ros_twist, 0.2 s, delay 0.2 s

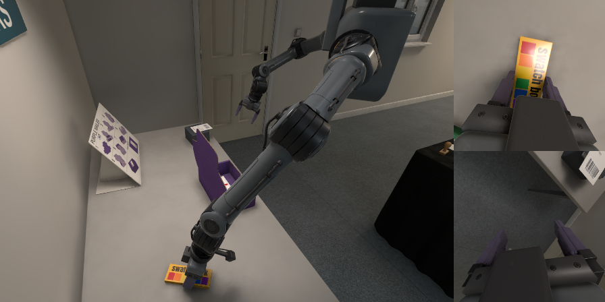R 459 -273 142, 34 -1 -94, 94 -3 34, 94. L 387 638 19, 30 6 -95, 18 -98 0, 55. Base. Camera 158 1007 760, 25 -80 -55, -95 -31 2

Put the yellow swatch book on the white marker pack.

right_twist: {linear: {x: 0.000, y: 0.000, z: 0.000}, angular: {x: 0.00, y: 0.00, z: 0.00}}
right_gripper: {position: 0.094}
left_twist: {linear: {x: -0.001, y: 0.002, z: 0.155}, angular: {x: 0.00, y: 0.00, z: -0.62}}
left_gripper: {position: 0.045}
cmd_vel: {linear: {x: 0.000, y: 0.000}, angular: {z: 0.00}}
